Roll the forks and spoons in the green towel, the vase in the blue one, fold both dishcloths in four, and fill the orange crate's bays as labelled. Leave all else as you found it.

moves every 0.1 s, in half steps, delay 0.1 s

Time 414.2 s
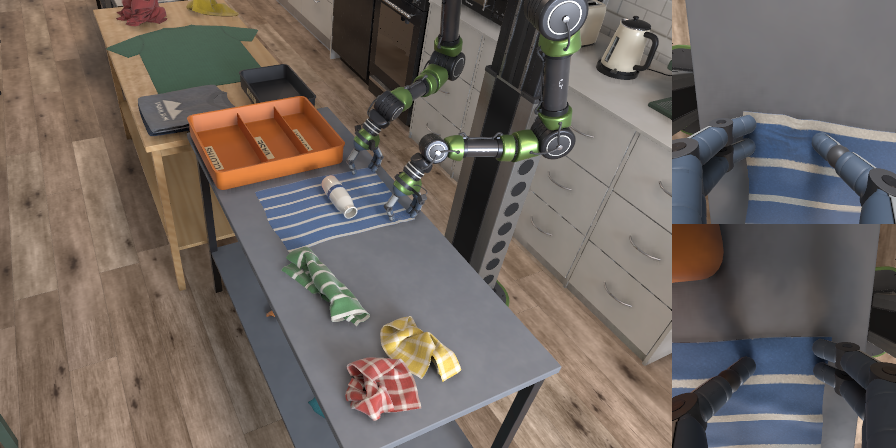C540 R541768627500600500590500543051t500466645i512533646m488534646e612703700 L568768568500600500410500457050t500534646i512467646m488467646e669703583

Lm500500501
hold
Rt500502500i500498500m500498500 Lt500498499i500501500m500501500
Rt500512498i500490499m500491499 Lt500490498i500507499m500507499
Rt500522494i500483497m500483497 Lt500483496i500513498m500512498
Rt500524493i500481496m500481496 Lt500483496i500513498m500513498
Rt500515495 Li500511498m500511498
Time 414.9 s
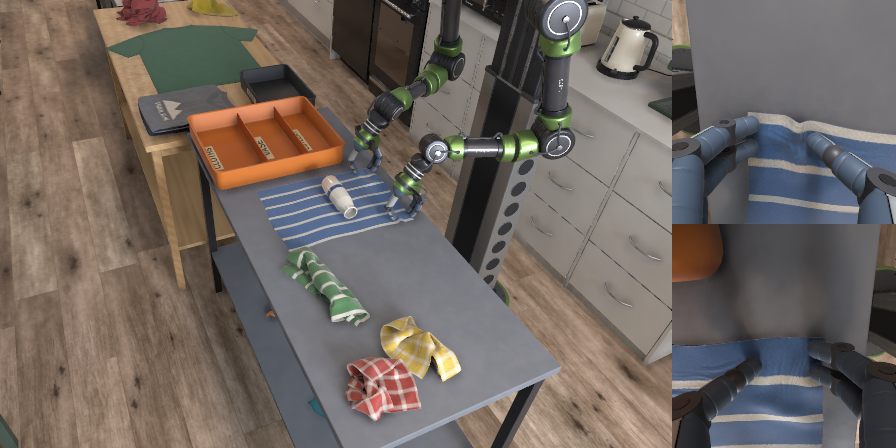C540 R541769627500600500590500543033t500476643i512526645m488526645e612704700 L568769569500600500410500457036t500525644i512472645m488472645e669703583

Rt500504501i500495500m500495500 L500502500t500496500i500505500m500506500
R500500500t500497504i500500502m500500502 Lt500511504i500493502m500494502
Rt500496504m500502502 L500500500i500490503m500491503
Rt500495503i500503502m500503502 Lt500512503i500487503m500487503
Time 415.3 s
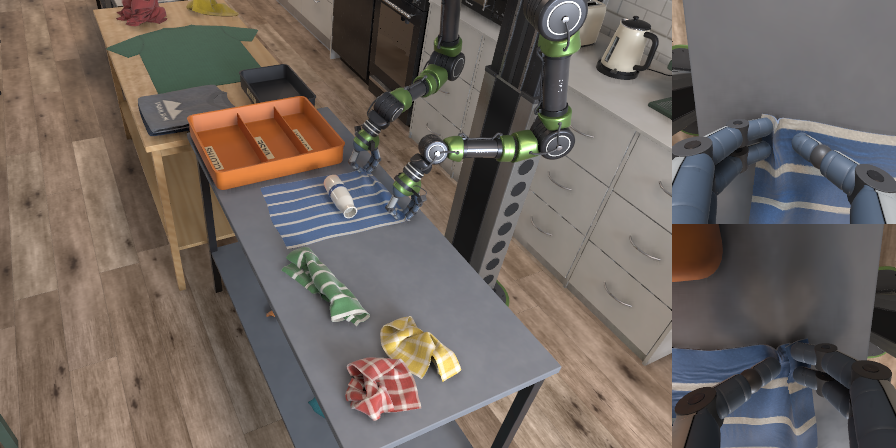C540 R540769627500600500590500543010t500488641i512515644m488515644e612704700 L567769568500600500410500457019t500517643i512481644m488481644e669703583

R500502500t500491502i500508502m500508502 Li500488503m500488503
Rt500487502i500512502m500512502 L501504498t500505501i500490502m500490502
Rt500487502i500512502m500512502 Lt500502500
Rt500489502i500511502m500511502 Lm500494501
